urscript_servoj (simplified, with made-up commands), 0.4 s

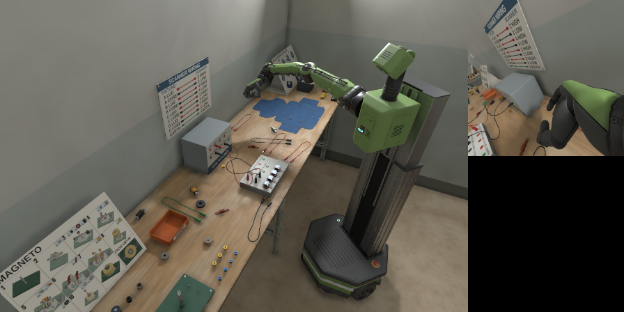R joints -35 96 34 74 152, 396 -652 233, 28 73 -63, 90 -43 -11, 13, tips 17 28 107, 17 67 108, 6 44 74, -10 41 66. Torso joints 673. Base. Camera 1072 859 1059, -27 -75 -61, -94 35 -1
servoj([-0.6046, 1.6822, 0.5998, 1.2988, 2.6591])
rq_move(222)
set_thumb([0.017, 0.028, 0.107])
set_index([0.017, 0.067, 0.108])
set_middle([0.006, 0.044, 0.074])
set_ring([-0.010, 0.041, 0.066])
set_torso([0.673])
set_base([0.000, 0.000, 0.0000])

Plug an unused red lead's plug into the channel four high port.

servoj([-0.6012, 1.6902, 0.5895, 1.3123, 2.6671])
rq_move(221)
set_thumb([0.017, 0.027, 0.107])
set_ring([-0.010, 0.040, 0.066])
set_torso([0.625])
set_base([0.000, 0.000, -0.0003])
